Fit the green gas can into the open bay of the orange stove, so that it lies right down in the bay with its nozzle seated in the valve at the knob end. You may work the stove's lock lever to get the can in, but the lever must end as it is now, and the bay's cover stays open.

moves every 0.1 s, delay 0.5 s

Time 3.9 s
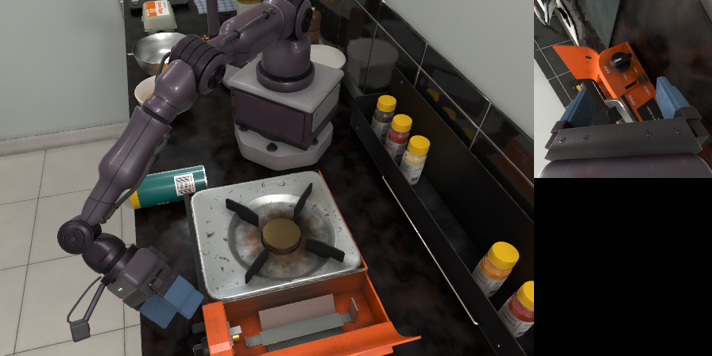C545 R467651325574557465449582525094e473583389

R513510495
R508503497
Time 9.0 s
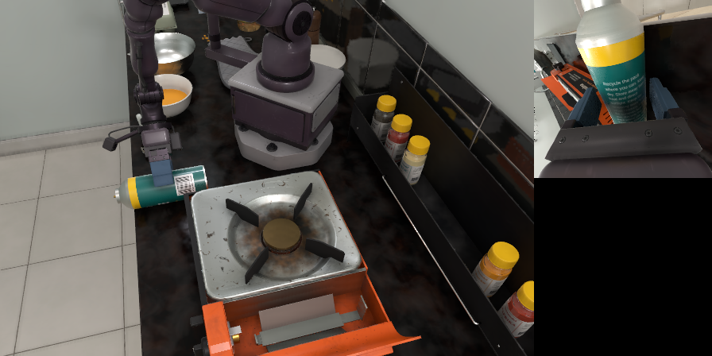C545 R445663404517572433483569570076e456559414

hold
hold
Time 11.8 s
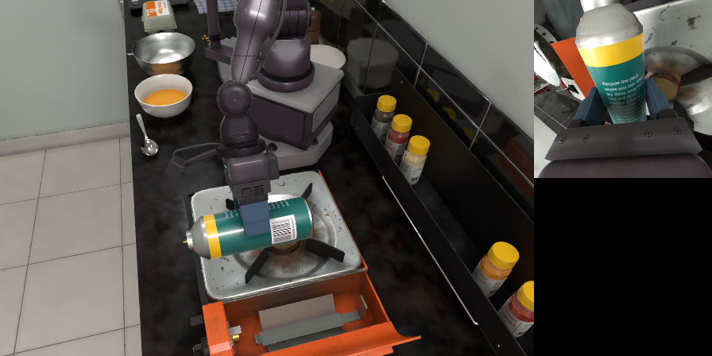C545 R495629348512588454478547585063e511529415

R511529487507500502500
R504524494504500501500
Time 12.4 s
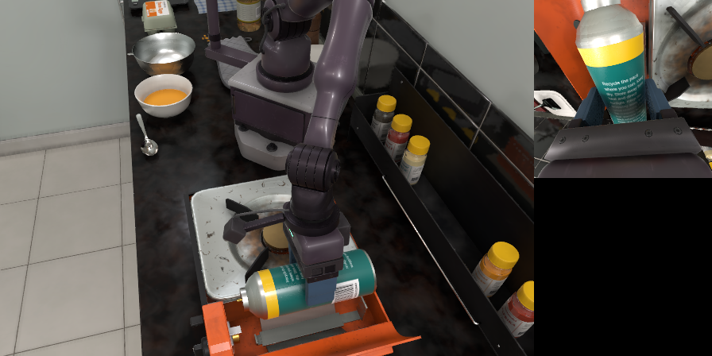C545 R515635327505598482476518595063e530548398

R500509500
R500518500
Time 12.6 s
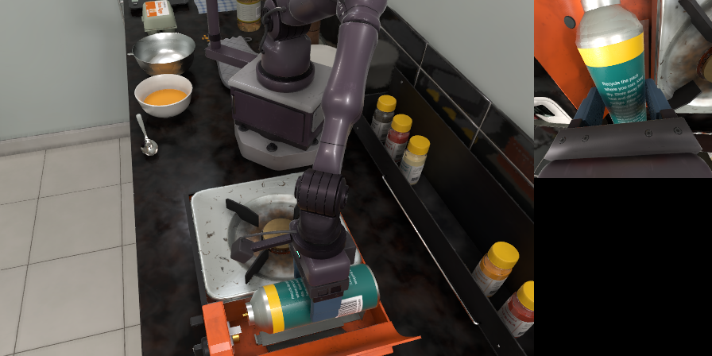C545 R516641325503599486475515596063e531553394

R500522500
R500520500
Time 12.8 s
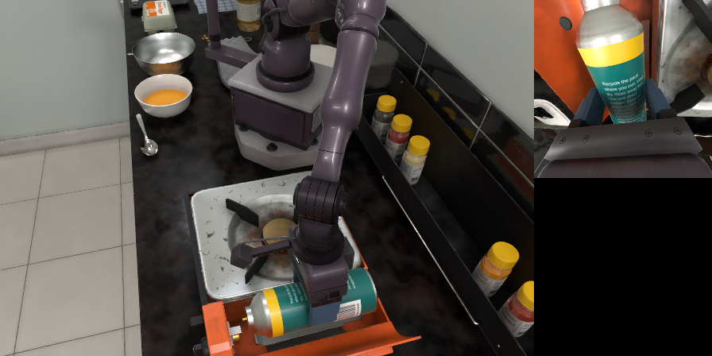C545 R516642325504599486476515596063e530554394

R501518499
R501515500
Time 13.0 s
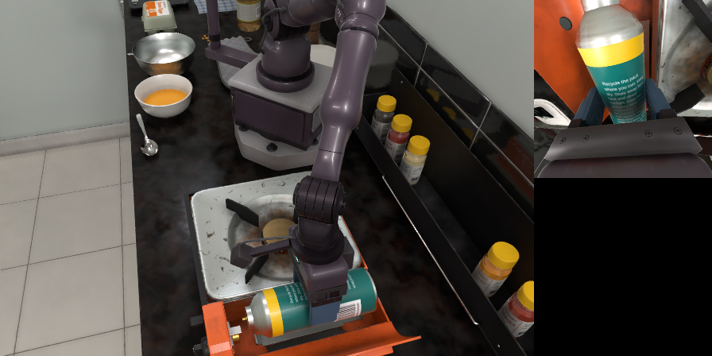C545 R516642325504599486476515596063e530554394

R501512500
R500509500
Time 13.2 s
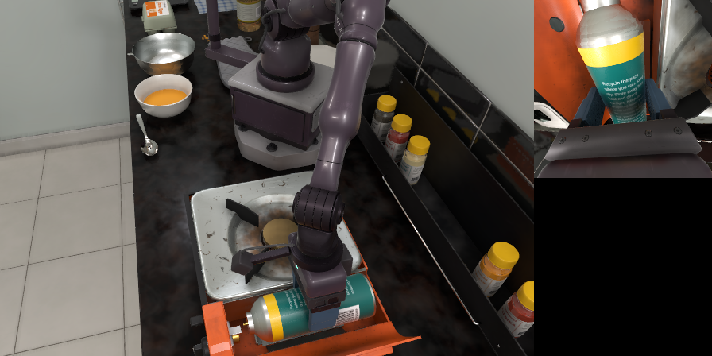C545 R516647325504599486476515596063e530556392

R500504500
hold
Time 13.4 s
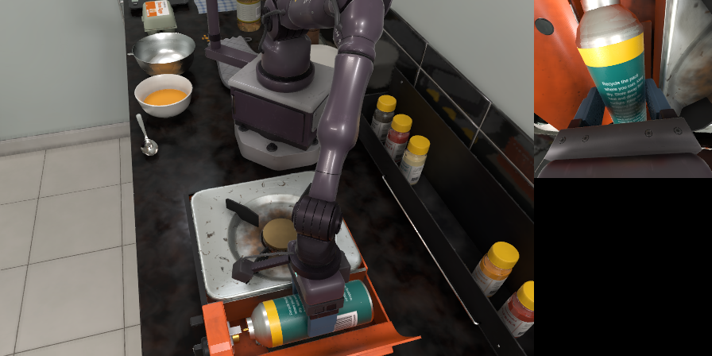C545 R516652325504599486476515596063e530558391

hold
R500501499500500500510
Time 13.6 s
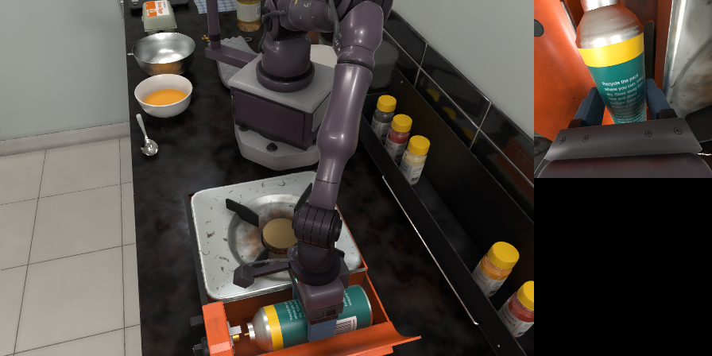C545 R516655325504599486476515596063e530560390

R500501499500500500504
hold
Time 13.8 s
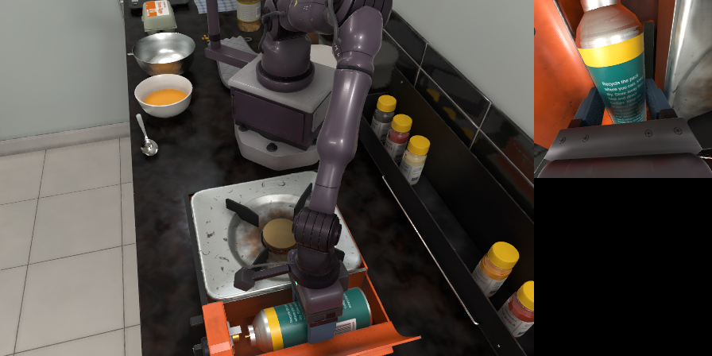C545 R517656325504599486476515596063e530561389

R500497500
R499493501
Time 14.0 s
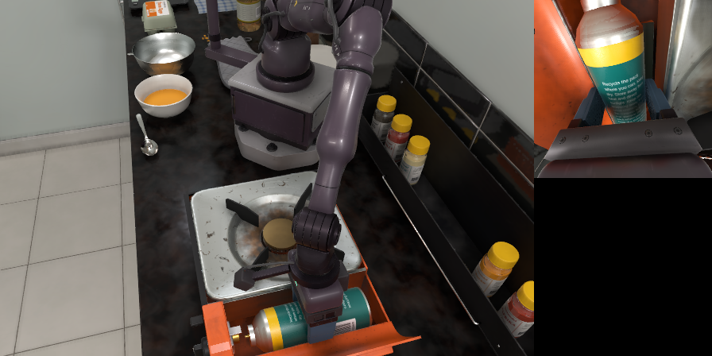C545 R517656325504599486476515596063e530561389

R498484502
R495475502499499500505
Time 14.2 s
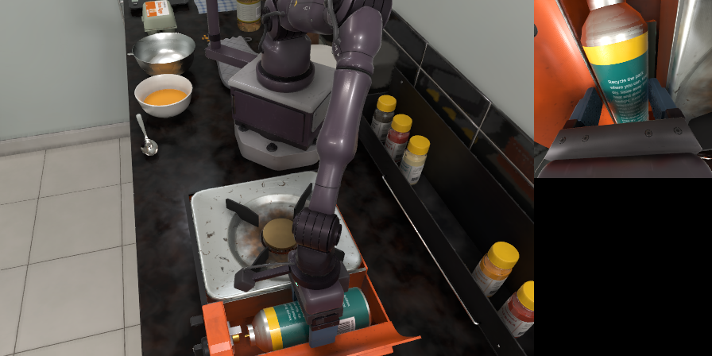C545 R517656325504599485476515596072e530562389

R488471501496495499500
R481474499492491497505
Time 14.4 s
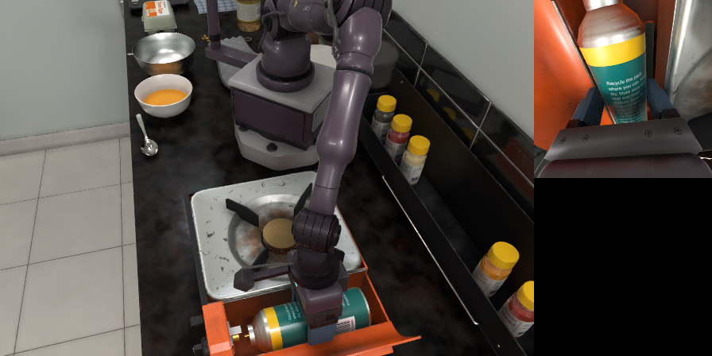C545 R516657325504599486476515596067e530562389

R479481497490488496500
R478488496489487495506
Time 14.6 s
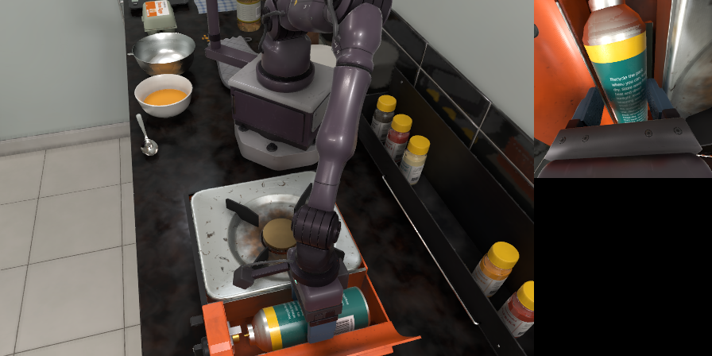C545 R516655326504599486476515596067e530561389

R478491495489487495500
R478491495489487495504
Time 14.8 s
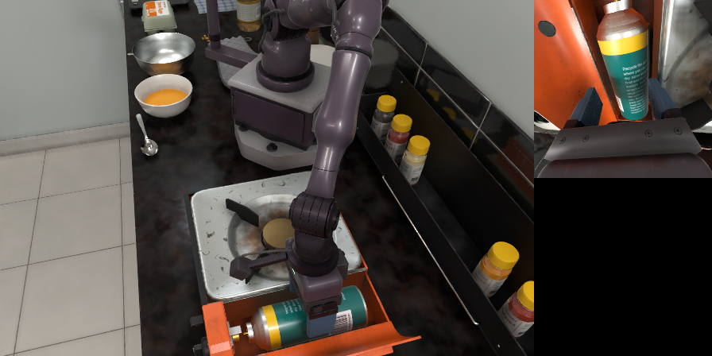C545 R515648326504599484474516595072e529557391

R479492495490487494500e466497503
R479492496490487493504
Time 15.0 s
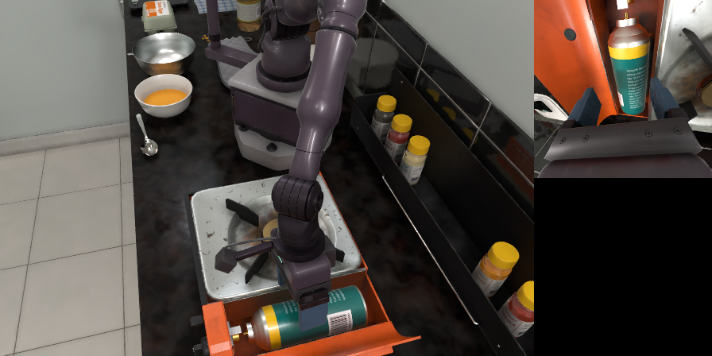C545 R510643326508597478467524591077e525552393

R479493496490486493500
R478493496490486492500
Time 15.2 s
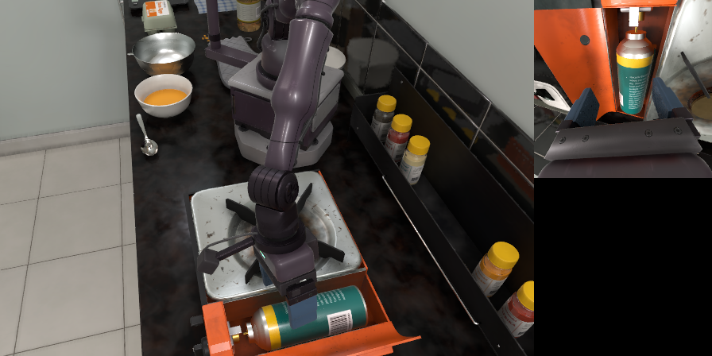C545 R505641325514595471460532586083e518548395

R478494496491487492500
R478495497491487492503
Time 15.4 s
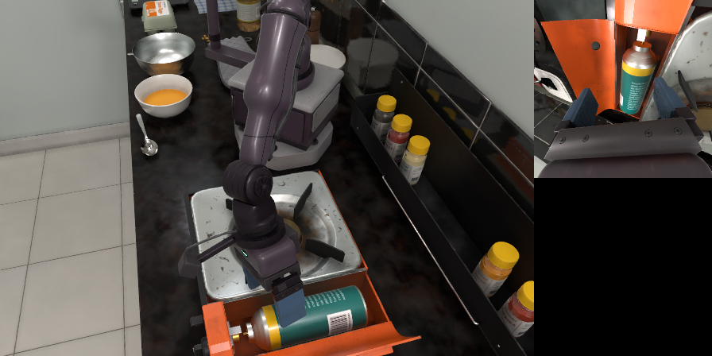C545 R501639324521591465453541578087e509546395

R478496497492487491500
R477496497492487490500
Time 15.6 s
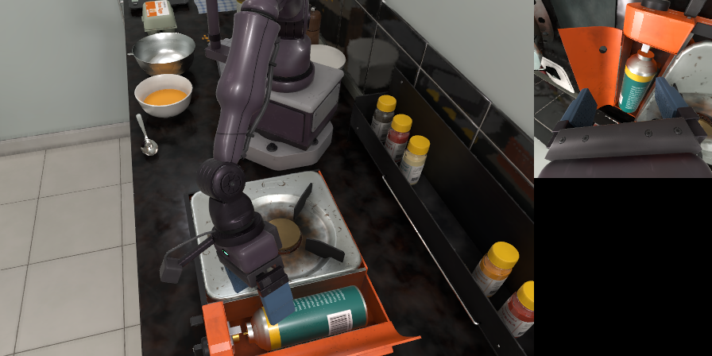C545 R496637323530587461448549570091e502546396

R477497498493487490500
R478499498493487490500
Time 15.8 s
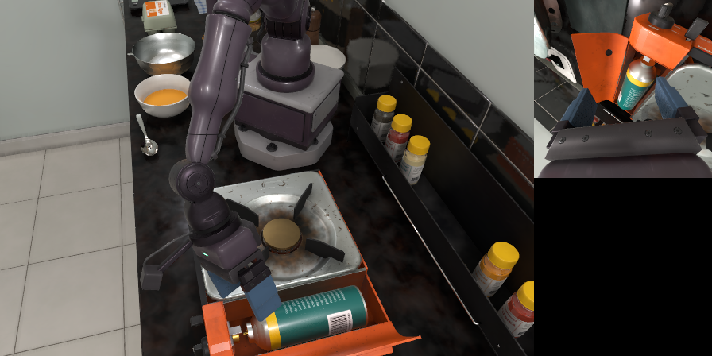C545 R491636322539582458444557561091e494548397

R481506498494488490500
R484514498495490491500
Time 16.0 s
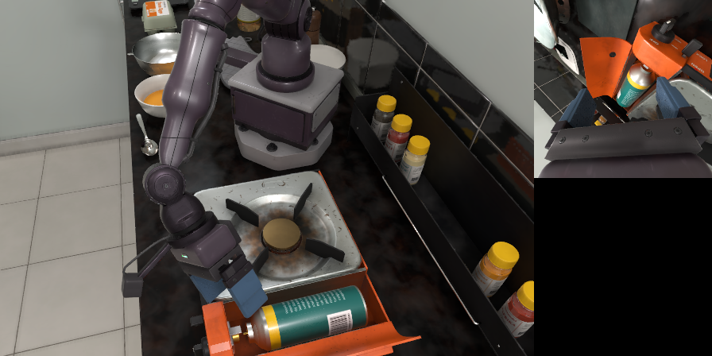C545 R487635321548577457443564551094e487550397

R492518498497494495500
R500518498499498498500
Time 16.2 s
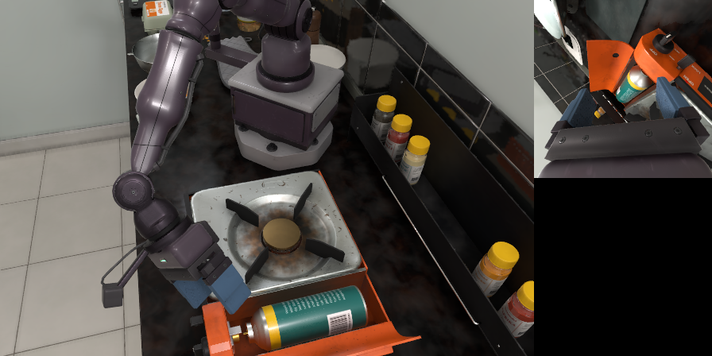C545 R482634321558570458443571541094e481555396

R503512499
R501504500500500500500
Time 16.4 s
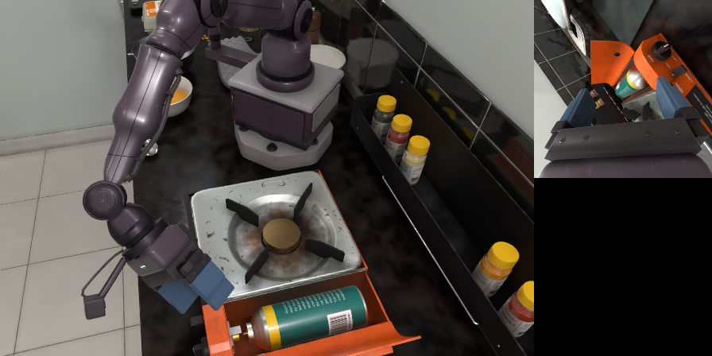C545 R477634320567564461445577532094e475561396

R500500500
hold
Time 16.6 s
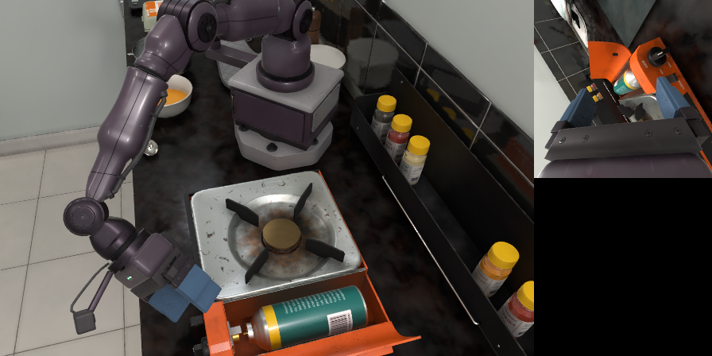C545 R474638320573558464448581526094e470569394

R500501499
R504506498
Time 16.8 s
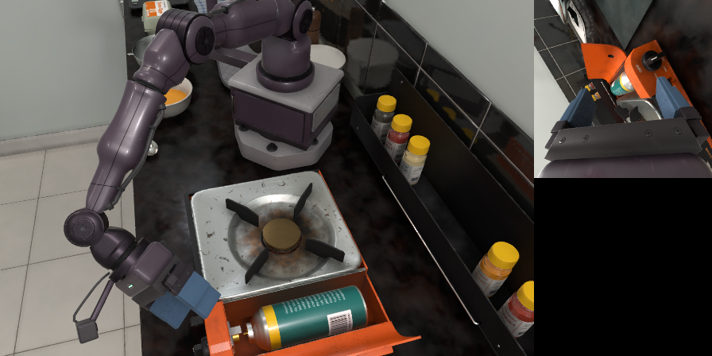C545 R474641319574557465448582525094e469574393

R507511497
R506513497
R502513499
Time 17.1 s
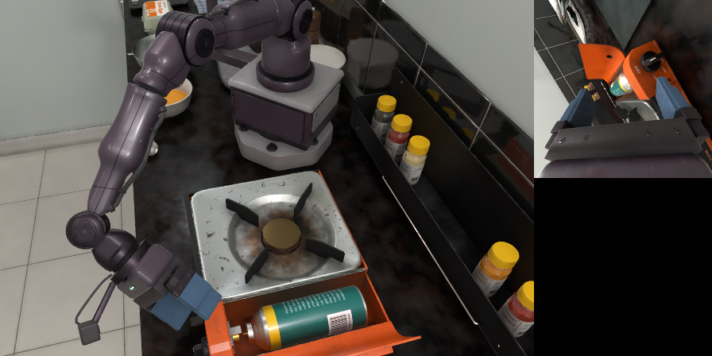C545 R474642319574557465448582525094e469575393

R501512500
R501513500
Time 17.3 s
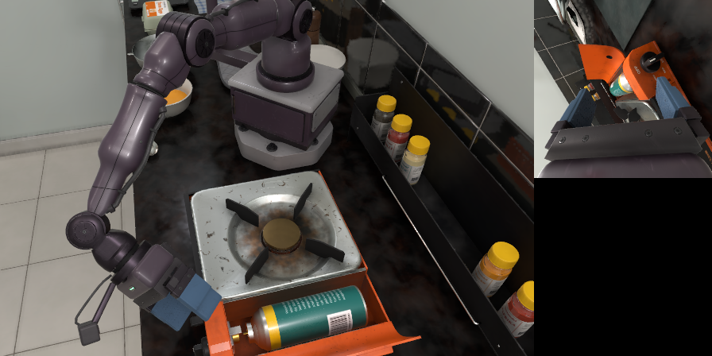C545 R475642319574557465448582525094e469575393

R501513500
R500511500
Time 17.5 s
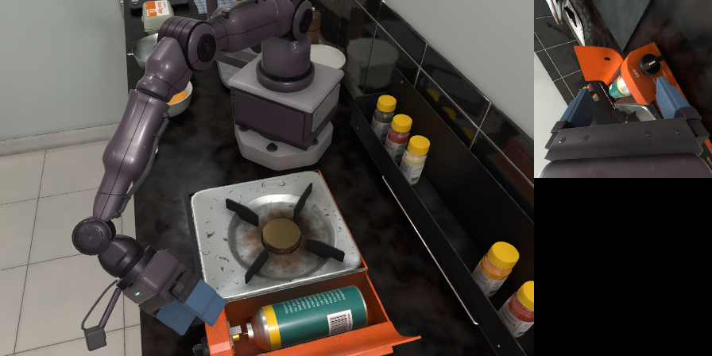C545 R476645318574557465448582525094e470576392

R500508500
hold
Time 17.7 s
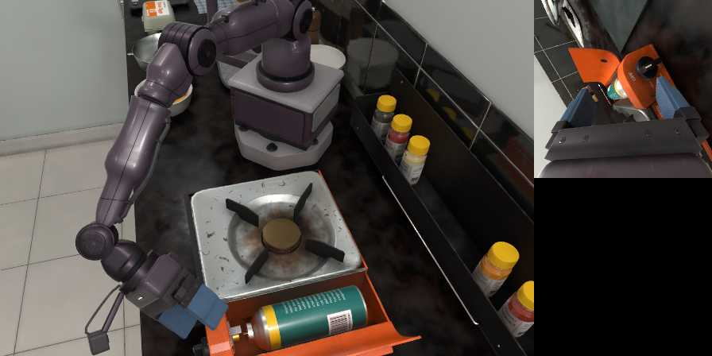C545 R476647318574557465448582525093e470578392

hold
hold
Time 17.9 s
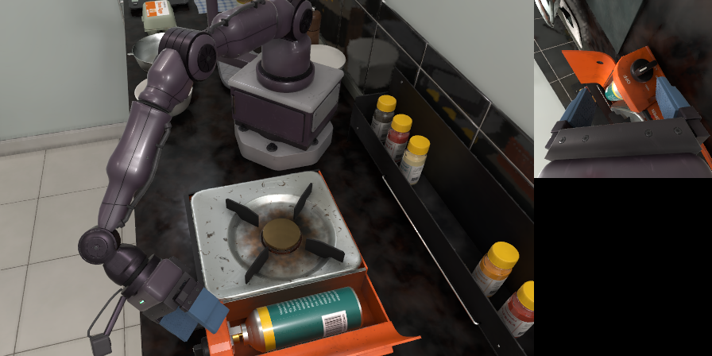C545 R476649318574558465448582525094e470580392

R496490502
R491478505
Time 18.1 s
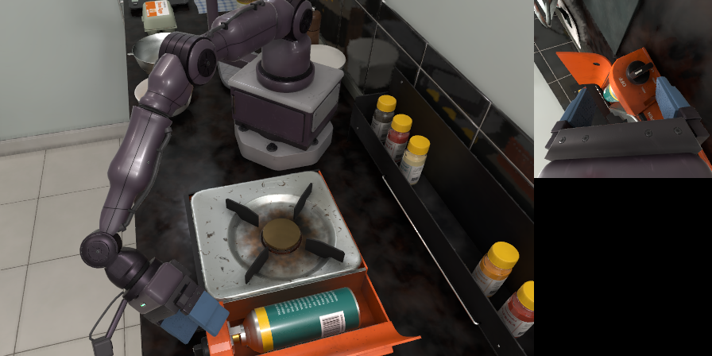C545 R476651318574558465448582525094e469582391

R482469508
R476466511
R474466512
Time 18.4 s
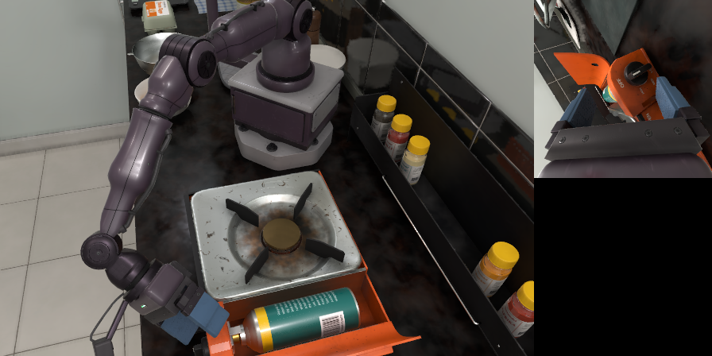C545 R476652318574558465448582525094e469582391

R476470512
R482478509
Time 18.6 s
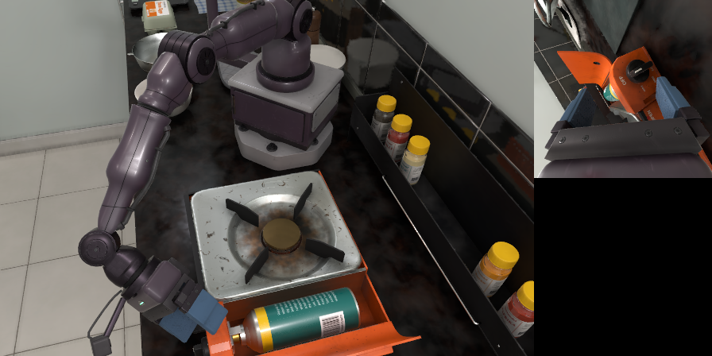C545 R475649319574558465448582525094e469581392

R488485506
R494492503
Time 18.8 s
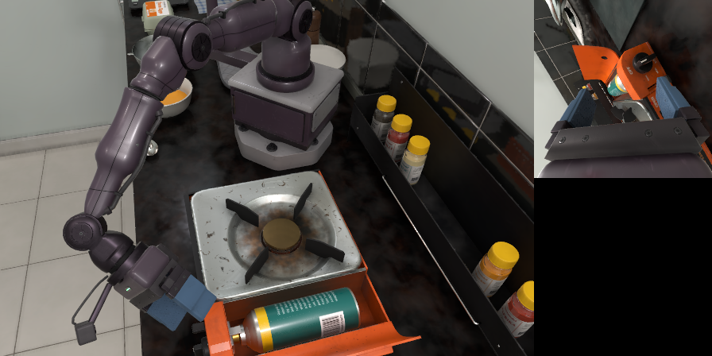C545 R471642321574558464448582525094e468576393

hold
hold
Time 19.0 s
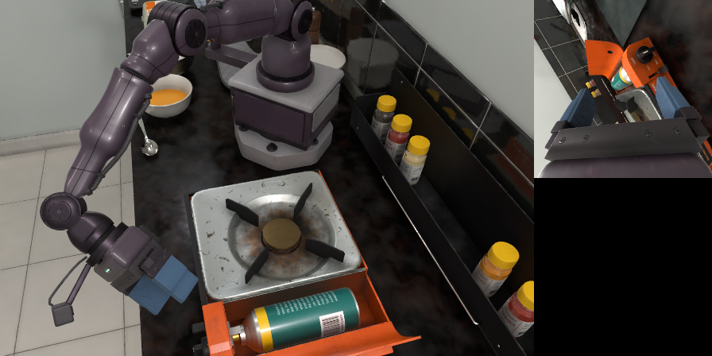C545 R465635324574558464448582525094e466572396

hold
hold
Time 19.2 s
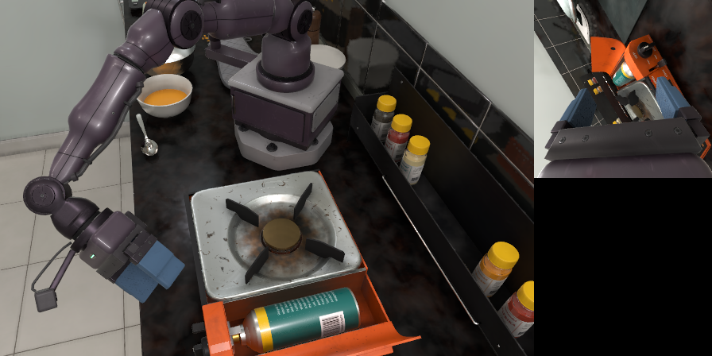C545 R462631325574557465448582525094e465570398

hold
hold
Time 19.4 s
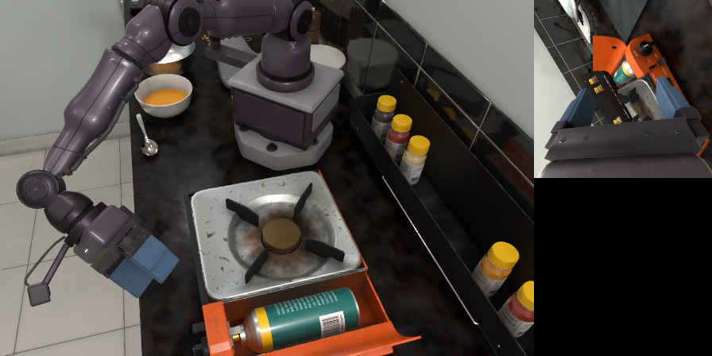C545 R461629326574557464448582525094e464569399

hold
hold
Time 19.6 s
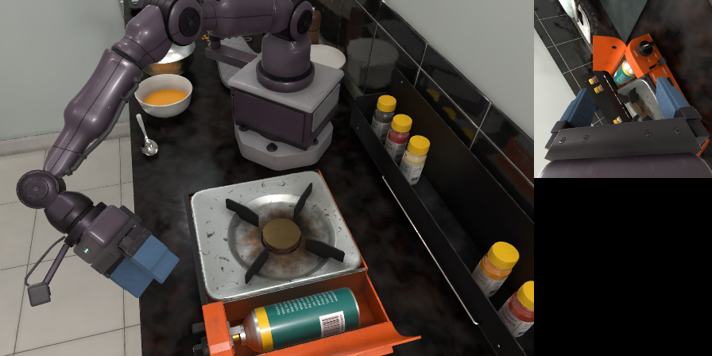C545 R461629326574557465448582525094e464569399

hold
hold
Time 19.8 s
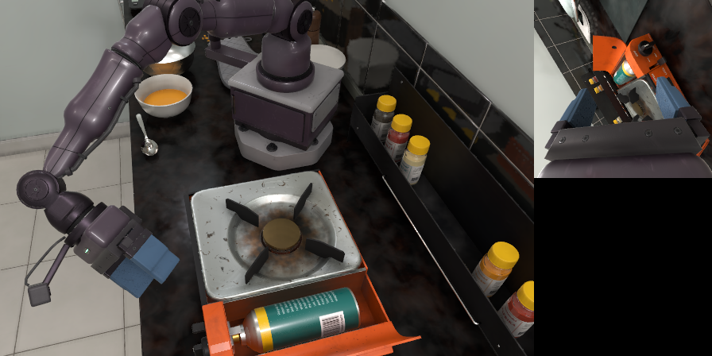C545 R461629326574557465448582525094e464569399

hold
hold
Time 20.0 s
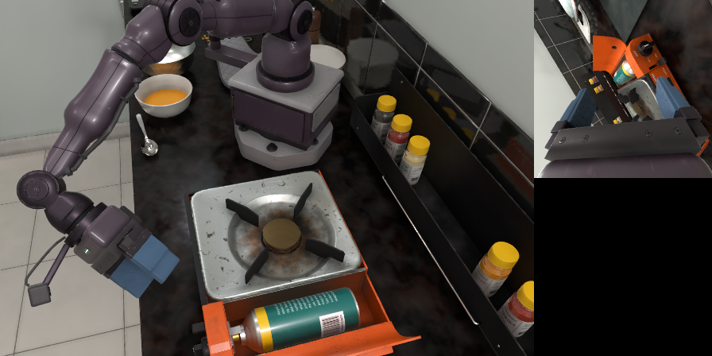C545 R461629326574557465448582525094e464569399

hold
hold
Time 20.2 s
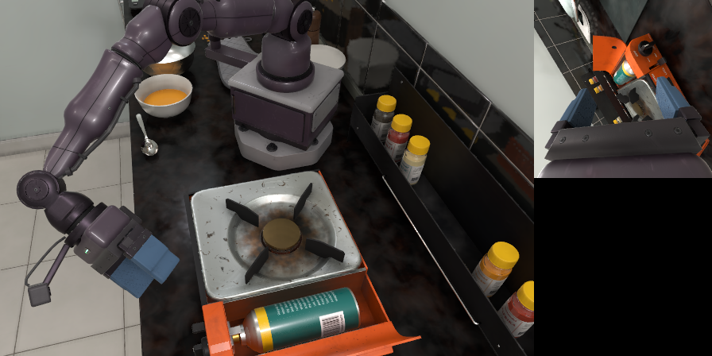C545 R461629326574557465448582525094e464569399

done
